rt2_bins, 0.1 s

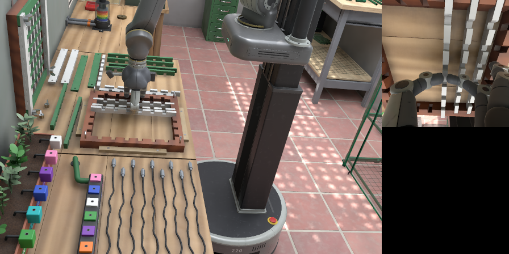R 485 172 824, 0 0 -100, 0 -100 0, 5, tips 0 -16 158, 30 106 170, 0 12 160, -30 110 169. Base. Camera 512 1468 1600, -16 -83 -54, -99 10 13

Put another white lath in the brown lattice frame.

0 128 128 126 126 127 128 255 128 128 128 128 128 128 128 128 128 128 128 128 128 128 128
